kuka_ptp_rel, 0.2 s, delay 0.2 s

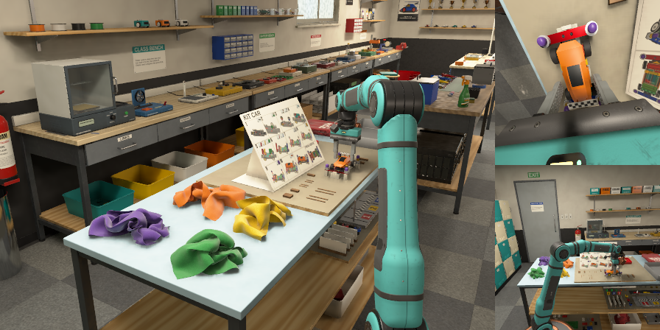R joints 63 15 89 0 75 31, 397 -666 77, -1 0 -100, 100 -6 -1, 57. Base. Camera -4 952 618, 43 -84 -33, -89 -46 0

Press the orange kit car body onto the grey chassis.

PTP_REL {A1 -0.04, A2 -2.85, A3 0.70, A4 0.00, A5 2.15, A6 0.03}
